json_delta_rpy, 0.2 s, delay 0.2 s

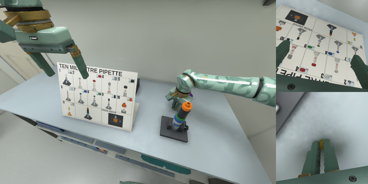R 537 -179 27, 0 0 -100, 71 71 0, 8. L 413 261 320, 0 0 -100, 1 100 0, 110. Base. Camera 186 9 485, 71 7 -70, 10 -99 0

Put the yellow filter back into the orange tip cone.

{"right": {"position": {"x": -2.5, "y": 0.9, "z": 11.9}, "grip": 0.00}}
